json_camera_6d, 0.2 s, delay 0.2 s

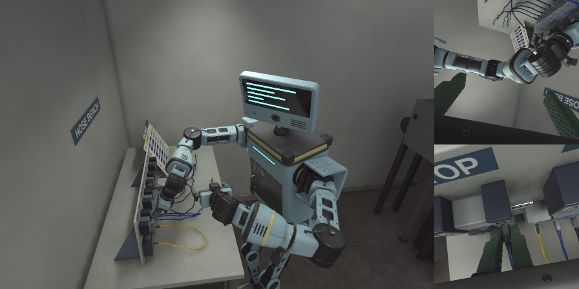R -292 333 1226, -51 79 34, -15 -47 87, 14. L -32 167 1003, -28 -16 95, -96 13 -26, 110. Base. Camera 1085, 1 -87 -49
{"right": {"position": [-0.292, 0.333, 1.226], "rotation": [-0.848, -0.391, -0.357, -0.151, -0.468, 0.871], "gripper": 0.014}, "left": {"position": [-0.032, 0.167, 1.003], "rotation": [0.086, 0.979, 0.186, -0.956, 0.134, -0.260], "gripper": 0.110}, "base": [0.000, 0.000, 0.000]}

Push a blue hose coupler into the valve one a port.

{"right": {"position": [-0.291, 0.333, 1.226], "rotation": [-0.848, -0.388, -0.360, -0.150, -0.476, 0.867], "gripper": 0.025}, "left": {"position": [-0.031, 0.167, 1.003], "rotation": [0.087, 0.979, 0.184, -0.956, 0.134, -0.260], "gripper": 0.110}, "base": [0.000, 0.000, 0.000]}
